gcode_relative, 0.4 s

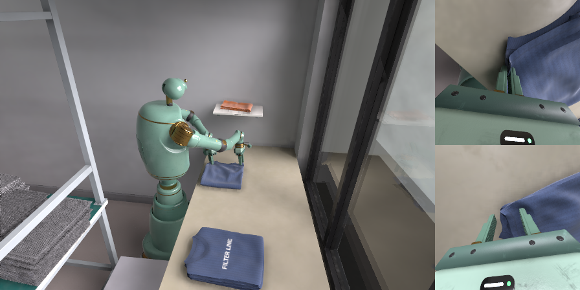R 560 -65 836, 3 -26 -97, -69 -71 17, 50. L 358 46 819, 7 -22 -97, 26 -94 23, 5. Base. Camera -317 -1516 1877, 37 80 -47, 91 -42 1

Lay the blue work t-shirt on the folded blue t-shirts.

T1 G91 G1 X3.7 Y-5.1 Z2.1 A6.6 B3.2 C-8.9 S52.7
T2 G91 G1 X0.0 Y0.0 Z0.0 A0.0 B0.0 C0.0 S4.2
